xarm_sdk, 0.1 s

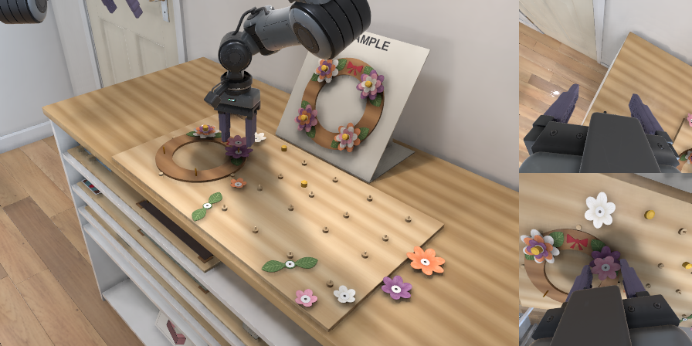R 254 -178 64, -1 0 -100, 13 -99 0, 53. L 508 380 222, 45 0 -89, 0 -100 0, 94. Base. Camera -539 -684 612, 72 40 -57, 49 -87 0
right.set_servo_cartesian([254.4, -177.7, 63.6, 179.9, 0.4, 7.2])
right.set_gripper_position(480)
left.set_servo_cartesian([507.7, 380.3, 222.3, 180.0, -26.9, 0.1])
left.set_gripper_position(850)
base.move(0.0, 0.0, 0.0)

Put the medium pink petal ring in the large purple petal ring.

right.set_servo_cartesian([254.4, -177.7, 59.6, 180.0, 0.2, 8.0])
right.set_gripper_position(461)
left.set_servo_cartesian([507.5, 380.2, 222.0, 180.0, -26.9, 0.0])
